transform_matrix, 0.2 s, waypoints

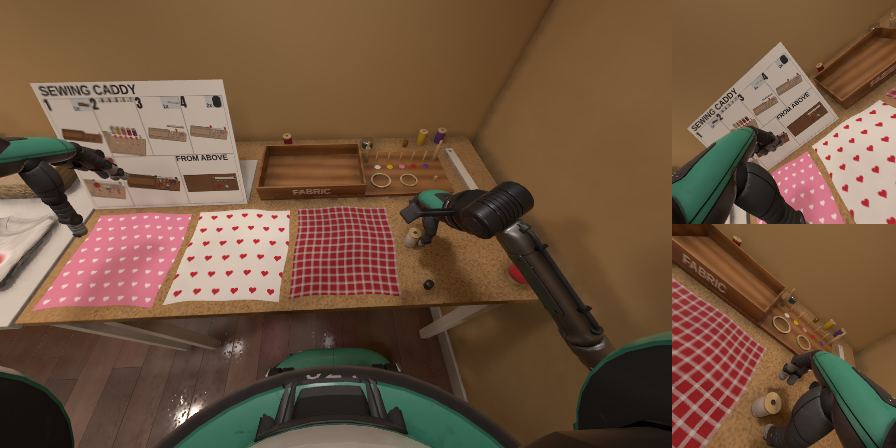R 404 -204 872, 0 0 -100, 100 0 0, 60, tips 15 9 124, 24 84 126, 6 85 125, -10 40 66, -21 39 59. L 380 371 1020, 0 1 -100, -100 0 0, 96, tips 15 12 123, 21 -106 124, 4 -106 125, -13 -107 122, -28 -104 102. Base. Camera 125 -3 1297, 57 -2 -82, -4 -100 0
right matrix: -0.002 1.000 0.001 0.404 1.000 0.002 0.000 -0.204 0.000 0.001 -1.000 0.872; gripper: 0.060; thumb: 0.015 0.009 0.124; index: 0.024 0.084 0.126; middle: 0.006 0.085 0.125; ring: -0.010 0.040 0.066; little: -0.021 0.039 0.059
left matrix: 0.003 -1.000 0.000 0.380 -1.000 -0.003 0.007 0.371 -0.007 -0.001 -1.000 1.020; gripper: 0.096; thumb: 0.015 0.012 0.123; index: 0.021 -0.106 0.124; middle: 0.004 -0.106 0.125; ring: -0.013 -0.107 0.122; little: -0.028 -0.104 0.102
base: 0.000 0.000 0.000

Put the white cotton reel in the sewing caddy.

right matrix: -0.009 1.000 0.000 0.403 1.000 0.009 0.000 -0.204 0.000 0.000 -1.000 0.857; little: -0.022 0.039 0.059
left matrix: 0.003 -1.000 0.001 0.380 -1.000 -0.003 0.007 0.371 -0.007 -0.001 -1.000 1.020
